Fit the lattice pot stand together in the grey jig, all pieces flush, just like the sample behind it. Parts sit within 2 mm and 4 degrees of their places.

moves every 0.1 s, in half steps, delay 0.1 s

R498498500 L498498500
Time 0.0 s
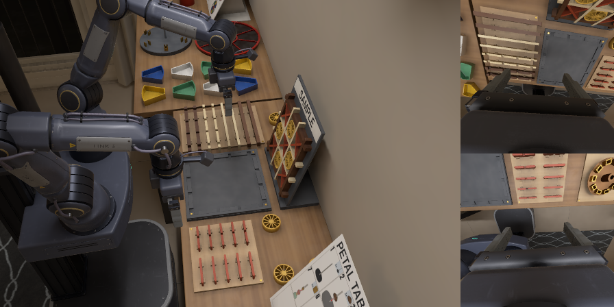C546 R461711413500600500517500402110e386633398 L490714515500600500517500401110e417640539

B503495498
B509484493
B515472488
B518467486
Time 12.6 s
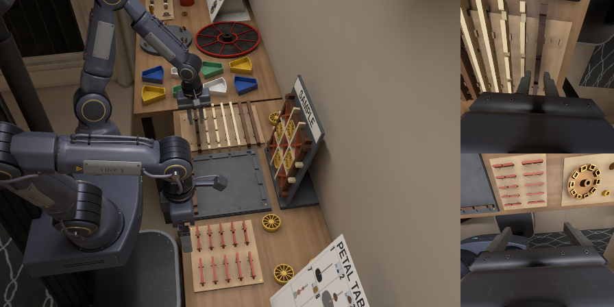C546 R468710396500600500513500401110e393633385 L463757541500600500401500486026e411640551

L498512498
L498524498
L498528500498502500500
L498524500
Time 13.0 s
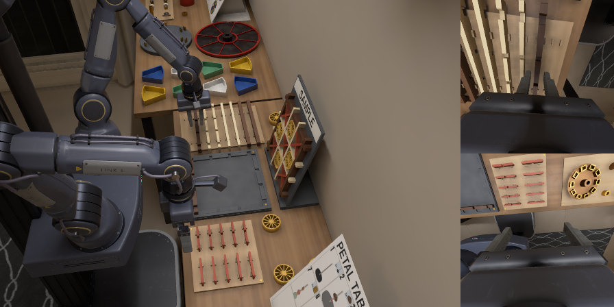C546 R468710396500600500513500401110e393633385 L463760541500600501401500486026e413641551

L498518500
L498510498
L498504498
hold
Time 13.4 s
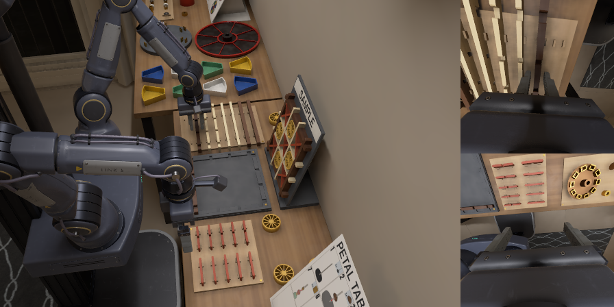C546 R468710396500600500513500401110e393633385 L463764541500600500401500487026e416643552

hold
L498500500500500500474
hold
hold
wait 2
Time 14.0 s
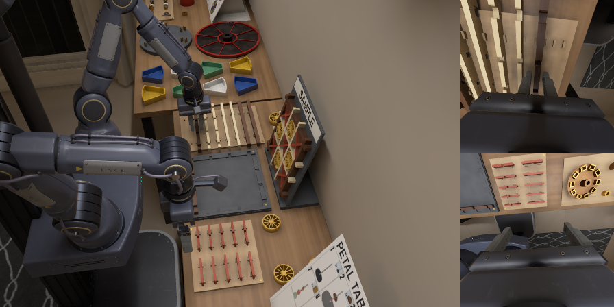C546 R468710396500600500513500401110e393633385 L463764541500600500401500487015e417643552

hold
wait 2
L500486500
L500462498
L511452483500500498500
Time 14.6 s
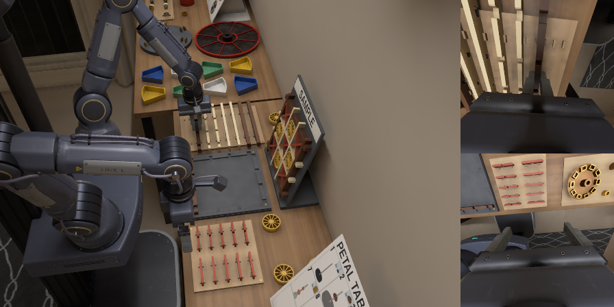C546 R468710396500600500513500401110e393633385 L463762541500600500401500487011e414642552

L534456457
L553470435502500498500
L563486420502500496500
L567496414
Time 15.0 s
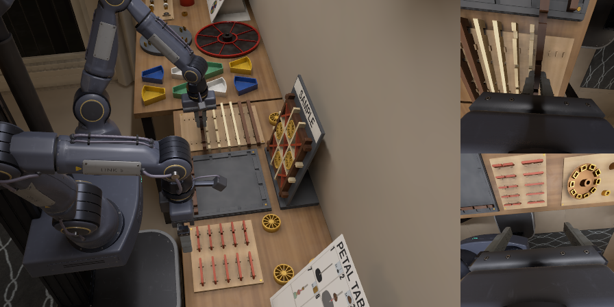C546 R468710396500600500513500401110e393633385 L470754533501600500401501487011e416641549

L569500414500500496500
L567500414499500494500
L567498414
L567498416500500496500
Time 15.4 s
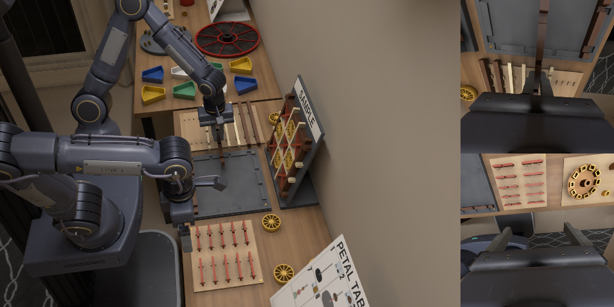C546 R468710396500600500513500401110e393633385 L485754514504600501401504487011e430645541

L569498414500500496500
L569498414499500494500
L567498414499500494500
L560504423
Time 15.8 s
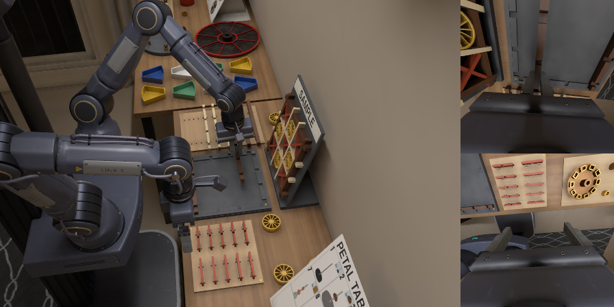C546 R468710396500600500513500401110e393633385 L500754495506600501401506487011e443651531

L551516435500500496500
L534526457
L515532483
L504526498
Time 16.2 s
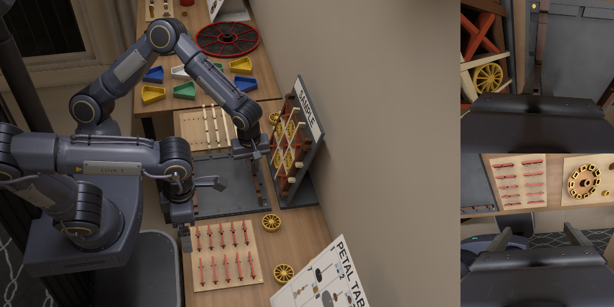C546 R468711396500600500513500401110e393633385 L511758481508600501401508487011e452659520

L498512502
hold
hold
hold
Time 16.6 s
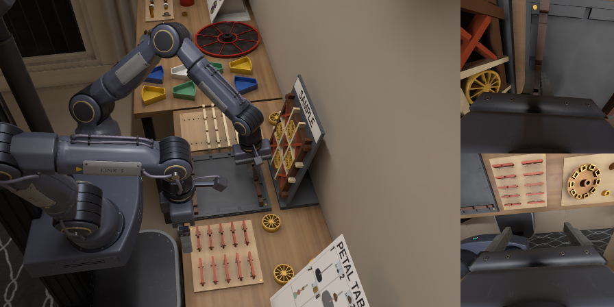C546 R468710396500600500513500401110e393633385 L512761481509600501401509487011e453660520

hold
L498504500
L498508500
L498508500
L496502500
